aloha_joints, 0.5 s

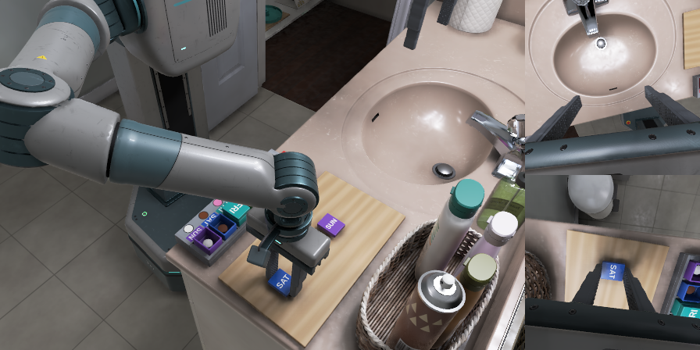R joints 107 40 -120 91 -76 72 -49, 657 -283 29, 0 0 -100, -100 -9 0, 43. L joints 114 49 -91 106 110 -102 58, 550 282 243, 0 0 -100, 0 -100 0, 128. Torso joints 584. Camera 899 -579 726, -47 48 -74, 71 70 0
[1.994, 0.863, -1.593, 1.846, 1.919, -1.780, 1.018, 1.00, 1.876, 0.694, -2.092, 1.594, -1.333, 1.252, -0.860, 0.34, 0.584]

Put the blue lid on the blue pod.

[1.994, 0.864, -1.593, 1.848, 1.919, -1.779, 1.019, 1.00, 2.006, 0.758, -2.094, 1.745, -1.292, 1.315, -0.800, 0.29, 0.585]
